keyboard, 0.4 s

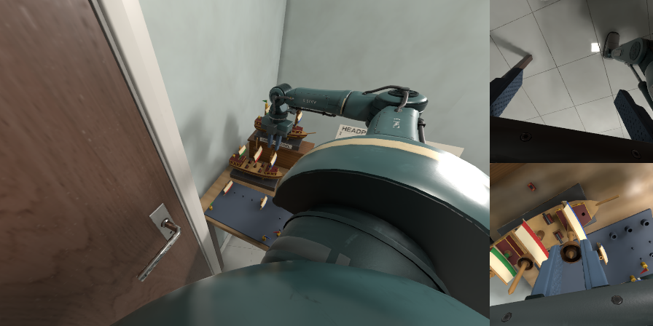R 119 397 559, 0 100 0, 78 0 -63, 22. L -315 547 -374, 0 100 -2, 66 1 75, 110. Base. Head -49 41. Camera 623, 0 66 75, 100 0 0

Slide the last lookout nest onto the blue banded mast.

R> a1 f33 w1 x4
